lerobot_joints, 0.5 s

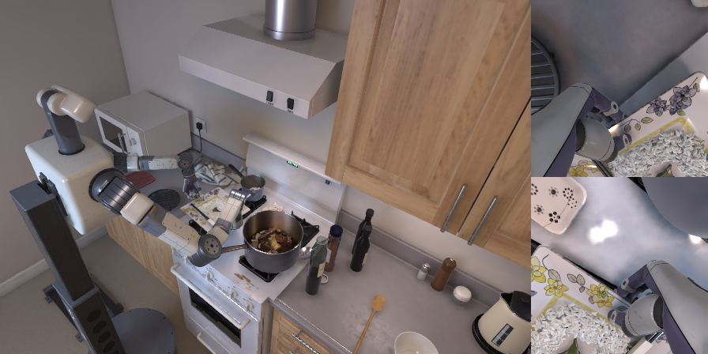R joints 29 40 -38 86 60 -83 119, 533 -234 967, 6 77 -64, -5 -64 -77, 1, tips 15 37 124, 24 54 126, 6 53 124, -9 41 63, -21 39 57. L joints 43 13 -55 73 -129 84 -50, 551 -18 966, -7 -77 -64, -5 -64 77, 1, tips 15 -36 124, 24 -52 126, 6 -52 124, -10 -40 62, -21 -40 56. Torso joints 911. Base. Camera -294 -1100 2145, 62 49 -61, 64 -77 4
{"right_j1.pos": 29.4, "right_j2.pos": 40.3, "right_j3.pos": -37.7, "right_j4.pos": 86.0, "right_j5.pos": 59.9, "right_j6.pos": -83.4, "right_j7.pos": 118.6, "right_grip.pos": 1, "right_thumb_x.pos": 15.0, "right_thumb_y.pos": 36.9, "right_thumb_z.pos": 124.4, "right_index_x.pos": 23.9, "right_index_y.pos": 53.9, "right_index_z.pos": 126.3, "right_middle_x.pos": 5.8, "right_middle_y.pos": 52.7, "right_middle_z.pos": 124.5, "right_ring_x.pos": -9.5, "right_ring_y.pos": 40.6, "right_ring_z.pos": 62.7, "right_little_x.pos": -20.7, "right_little_y.pos": 39.0, "right_little_z.pos": 56.8, "left_j1.pos": 43.1, "left_j2.pos": 12.6, "left_j3.pos": -55.5, "left_j4.pos": 73.1, "left_j5.pos": -128.9, "left_j6.pos": 83.8, "left_j7.pos": -50.1, "left_grip.pos": 1, "left_thumb_x.pos": 15.3, "left_thumb_y.pos": -35.6, "left_thumb_z.pos": 123.9, "left_index_x.pos": 24.5, "left_index_y.pos": -51.5, "left_index_z.pos": 125.5, "left_middle_x.pos": 6.0, "left_middle_y.pos": -51.6, "left_middle_z.pos": 123.9, "left_ring_x.pos": -9.9, "left_ring_y.pos": -40.5, "left_ring_z.pos": 62.1, "left_little_x.pos": -20.8, "left_little_y.pos": -39.5, "left_little_z.pos": 55.9, "t1.pos": 911.1, "forward.pos": 0.0, "left.pos": 0.0, "turn_left.pos": 0.0}

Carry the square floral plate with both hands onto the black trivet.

{"right_j1.pos": 30.7, "right_j2.pos": 41.8, "right_j3.pos": -36.5, "right_j4.pos": 90.0, "right_j5.pos": 61.0, "right_j6.pos": -87.2, "right_j7.pos": 120.9, "right_grip.pos": 0, "right_thumb_x.pos": 18.3, "right_thumb_y.pos": 63.1, "right_thumb_z.pos": 113.5, "right_index_x.pos": 20.2, "right_index_y.pos": 38.8, "right_index_z.pos": 120.4, "right_middle_x.pos": 5.2, "right_middle_y.pos": 43.0, "right_middle_z.pos": 118.9, "right_ring_x.pos": -9.8, "right_ring_y.pos": 41.0, "right_ring_z.pos": 57.5, "right_little_x.pos": -20.6, "right_little_y.pos": 39.3, "right_little_z.pos": 53.5, "left_j1.pos": 44.8, "left_j2.pos": 13.7, "left_j3.pos": -55.0, "left_j4.pos": 77.5, "left_j5.pos": -127.9, "left_j6.pos": 87.7, "left_j7.pos": -47.4, "left_grip.pos": 0, "left_thumb_x.pos": 18.3, "left_thumb_y.pos": -60.2, "left_thumb_z.pos": 113.8, "left_index_x.pos": 20.3, "left_index_y.pos": -38.2, "left_index_z.pos": 119.9, "left_middle_x.pos": 4.9, "left_middle_y.pos": -42.4, "left_middle_z.pos": 119.0, "left_ring_x.pos": -9.9, "left_ring_y.pos": -40.9, "left_ring_z.pos": 57.9, "left_little_x.pos": -21.0, "left_little_y.pos": -40.0, "left_little_z.pos": 52.9, "t1.pos": 911.4, "forward.pos": -0.1, "left.pos": -0.2, "turn_left.pos": 0.0}
